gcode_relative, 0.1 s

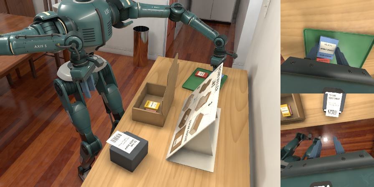R 386 -269 256, 15 8 -98, 50 -86 1, 39. L 541 525 46, 9 0 -100, 8 -100 0, 53. Base. Camera 1077 -733 831, -55 60 -59, 73 68 1

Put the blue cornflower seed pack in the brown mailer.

T2 G91 G1 X-12.2 Y-12.6 Z12.8 A0.1 B-0.1 C0.4 S42.6
